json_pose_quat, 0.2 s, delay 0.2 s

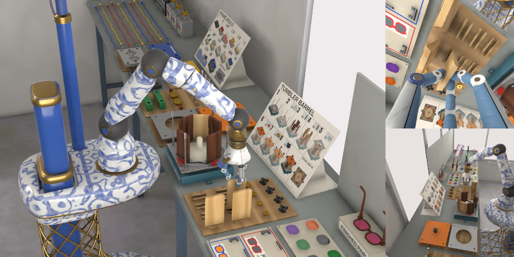R 429 -274 133, 0 0 -100, 2 100 0, 7, tips 0 -17 147, 7 6 144, -6 6 144. Base. Camera -224 -1748 1349, 27 80 -53, 95 -32 0
{"arm": {"position": [0.429, -0.274, 0.133], "rotation": [0.002, 0.008, 1.000, -0.001], "gripper": 0.007, "thumb": [0.000, -0.017, 0.147], "index": [0.007, 0.006, 0.144], "middle": [-0.006, 0.006, 0.144]}, "base": [0.000, 0.000, 0.000]}

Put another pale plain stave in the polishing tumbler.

{"arm": {"position": [0.428, -0.272, 0.174], "rotation": [0.000, 0.246, 0.969, 0.003], "gripper": 0.000, "thumb": [0.000, -0.002, 0.140], "index": [0.002, -0.004, 0.139], "middle": [-0.001, -0.005, 0.138]}}
